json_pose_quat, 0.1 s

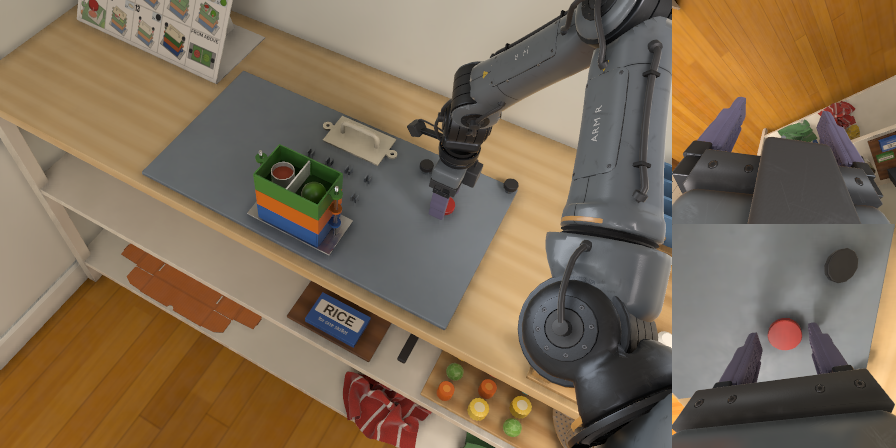R -73 -676 888, 0 0 -100, -74 -67 0, 60. L 385 -75 833, 0 0 -100, 0 -100 0, 94. Base. Camera 360 -93 1794, -20 -53 -82, -95 32 2
{"right": {"position": [-0.073, -0.676, 0.888], "rotation": [0.001, 0.913, -0.408, 0.002], "gripper": 0.060}, "left": {"position": [0.385, -0.075, 0.833], "rotation": [0.000, 1.000, 0.000, 0.000], "gripper": 0.094}, "base": [0.000, 0.000, 0.000]}

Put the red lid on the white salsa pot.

{"right": {"position": [-0.074, -0.676, 0.877], "rotation": [0.002, 0.913, -0.408, 0.002]}}
